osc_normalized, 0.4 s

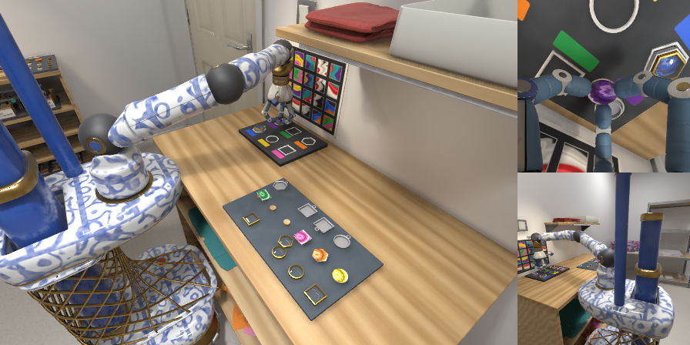R 637 18 51, -1 -1 -100, -20 98 0, 26, tips 0 -23 132, 17 10 132, -18 10 132. Base. Camera 66 -732 556, 42 66 -63, 84 -55 -2

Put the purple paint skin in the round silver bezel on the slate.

[0.199, 0.237, -0.061, 0.005, 0.004, 0.079, 0.84, 0.000, 0.000, 0.000, 0.000, 0.000, 0.000, -0.001, 0.005, 0.006, 0.000, 0.000, 0.000]
